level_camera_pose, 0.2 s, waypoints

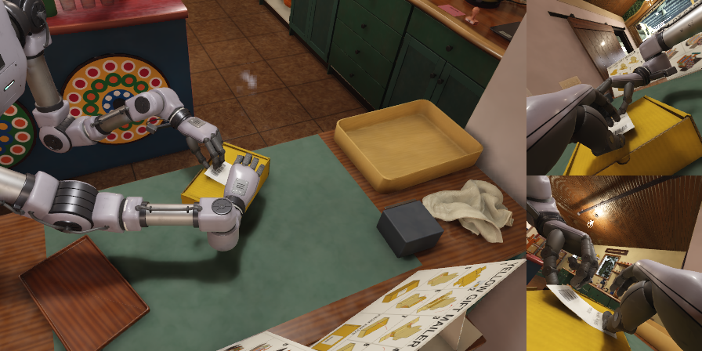R -19 782 764, 13 57 81, 23 -81 54, 39, tips 16 25 122, 23 79 125, 5 79 126, -14 79 121, -35 80 110. L -105 784 793, 36 86 -37, -77 50 40, 22, tips 15 -29 125, 22 -66 125, 5 -65 125, -11 -40 66, -27 -38 59. Base. Camera 888, 4 72 69, 100 -5 0
R495696441513557581523419554039t500500500i500500500m500500500r500500500l500500500 L474696448536586463423550540022t500500500i500500500m500500500r500500500l500500500 B500500500

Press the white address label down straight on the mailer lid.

R494698441512556582522418553061t497478499 L471696450542582462427556540022i500499501m500500499
